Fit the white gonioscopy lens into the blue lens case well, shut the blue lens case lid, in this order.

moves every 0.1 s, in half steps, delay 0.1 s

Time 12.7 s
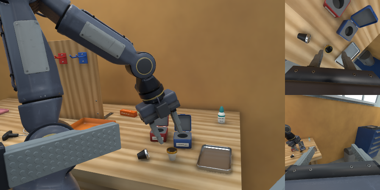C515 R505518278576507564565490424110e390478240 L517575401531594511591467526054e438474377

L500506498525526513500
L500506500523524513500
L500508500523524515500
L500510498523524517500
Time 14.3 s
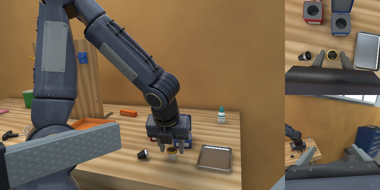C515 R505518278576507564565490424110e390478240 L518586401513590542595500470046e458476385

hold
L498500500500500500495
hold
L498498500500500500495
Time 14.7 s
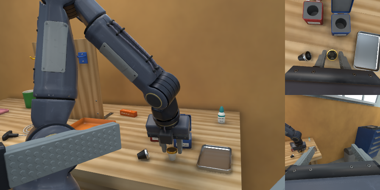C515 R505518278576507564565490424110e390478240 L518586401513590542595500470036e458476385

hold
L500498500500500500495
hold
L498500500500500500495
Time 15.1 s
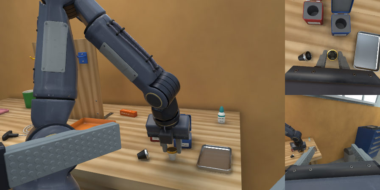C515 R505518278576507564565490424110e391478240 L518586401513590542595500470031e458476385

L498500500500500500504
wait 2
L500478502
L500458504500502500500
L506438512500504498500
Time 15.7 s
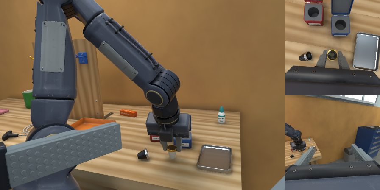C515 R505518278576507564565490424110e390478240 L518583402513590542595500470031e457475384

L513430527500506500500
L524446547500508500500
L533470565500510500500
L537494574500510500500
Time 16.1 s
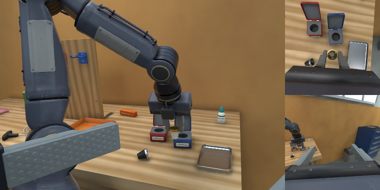C515 R504518278576507564565490424110e390478240 L523571411516590541593500464031e450474381

L537508572502508500500
L526516551502508498500
L515520531
L504512512500502500500
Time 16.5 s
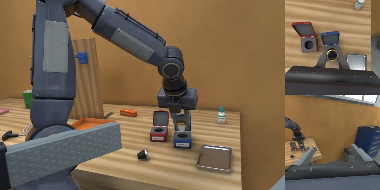C515 R505518278576507564565490424110e390478240 L530574423518590540591500459031e457475384

L500504502
hold
hold
L500510498502500498500
L500520498502500496500
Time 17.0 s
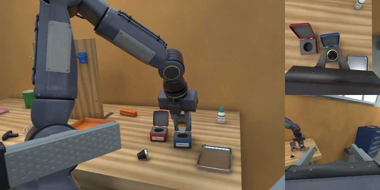C515 R505518278576507564565490424110e390478240 L530575423518590540591500459031e458476385

L500524498
L498522498
L498518500
L498514500
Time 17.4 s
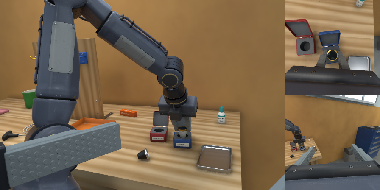C515 R505518278576507564565490424110e390478240 L530580423519589541591499459031e461477386

L498512500
L498510500
hold
L498500500500500500513
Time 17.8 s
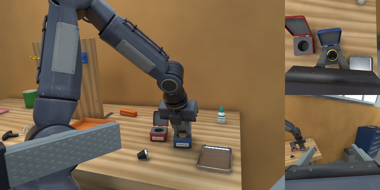C515 R505518278576507564565490424110e390478240 L530582423519589541591499459031e462477387

hold
hold
hold
hold
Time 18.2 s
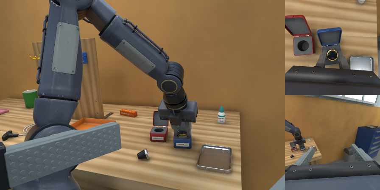C515 R505518278576507564565490424110e390478240 L530583423519589541591499459044e462477387

hold
hold
hold
L498480498
L496460496500500500495
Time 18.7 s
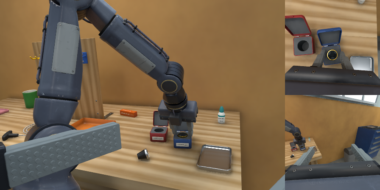C515 R505518278576507564565490424110e391478240 L530581423519589541591499459044e461477386

L498438502498502498500
L501424514496504496495
L510432544496506494500
L517458571494506494500
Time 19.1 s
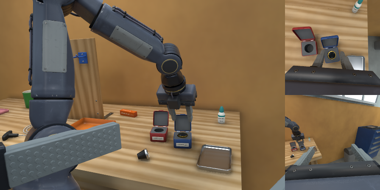C515 R505518278576507564565490424110e391478240 L530568425522590539590496457042e455475383

L519492585492506494495
L519520581494508492500
L514538561496506494500
L507546534498502496495
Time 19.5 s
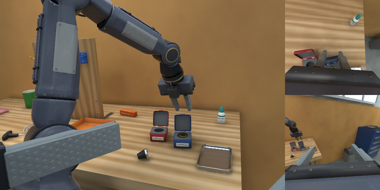C515 R505518278576507564565490424110e390478240 L535570443529590532587489453034e462477387

L501542514
L498532502502502500495
L496514496502502500500
L496504492500500500495
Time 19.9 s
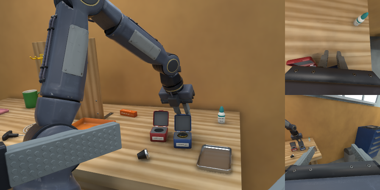C515 R505518278576507564565490424110e390478240 L535577445529590532587489452024e466478389

L496492488
L497488486500500500495
L495484486
L495484484
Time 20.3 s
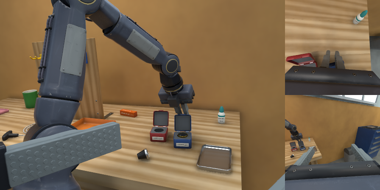C515 R505518278576507564565490424110e391478240 L535576443529590532587489452014e465478388

L495486482
L495486482
L495486484
L495488482
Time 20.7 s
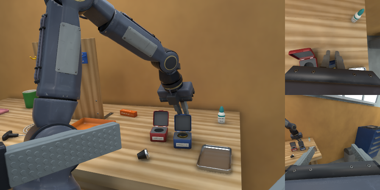C515 R505518278576507564565490424110e391478240 L534573439529590532587489452014e461477386

L495490480
L495490480
L495490480
L495490480
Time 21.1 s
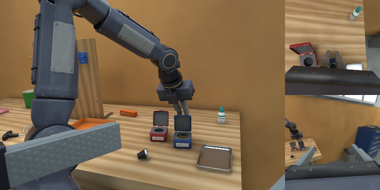C515 R505518278576507564565490424110e391478240 L533571435529590532587489452014e458476385

L493494476
L493498472
L491504468
L491510464
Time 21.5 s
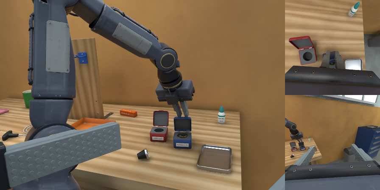C515 R505518278576507564565490424110e391478240 L532570429529590532587489452014e455475383

L491516464
L491522468
L493526472
L493528476
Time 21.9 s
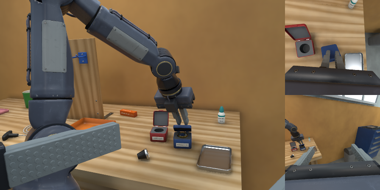C515 R505518278576507564565490424110e391478240 L530574422529590532587489452014e453475382

L495526482
L496522490
L498516496
L498510498
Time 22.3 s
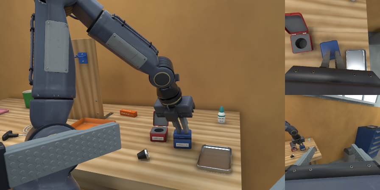C515 R505518278576507564565490424110e390478240 L530580419529590532587489452014e456475384

hold
hold
L494484498
L490464494498498500540
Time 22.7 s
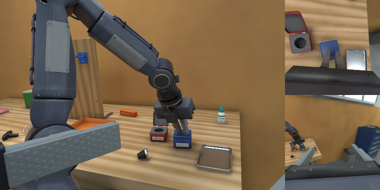C515 R505518278576507564565490424110e391478240 L529579419529590532587489452014e455475383

L479440485500498500540
L465428475500500500540
L453430466500500500540e416494455
L448438462500500500540e416500453
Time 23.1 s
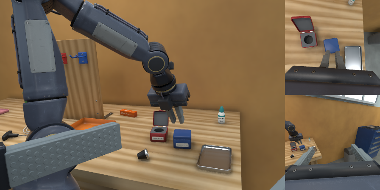C515 R505518278576507564565490424110e391478240 L524567415529590532587489453024e445474378

L455456468500500500540
L467472475498500500535
L483488487
hold
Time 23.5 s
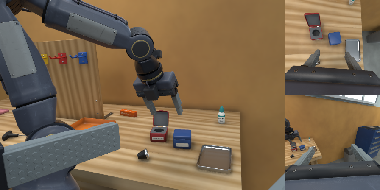C515 R504518278576507564565490424110e391478240 L515558408530590532587488453080e429475370

L498500500
hold
hold
hold
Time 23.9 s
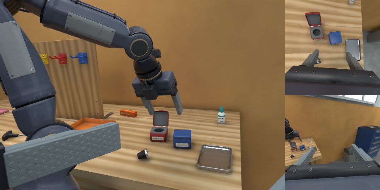C515 R505518278576507564565490424110e391478240 L515558408529590532587488453080e429475370

hold
hold
hold
hold
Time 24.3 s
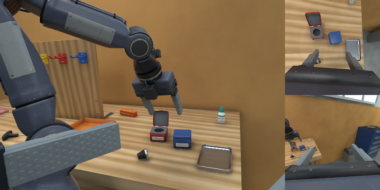C515 R505518278576507564565490424110e391478240 L515558408529590532587488453080e429475370

done
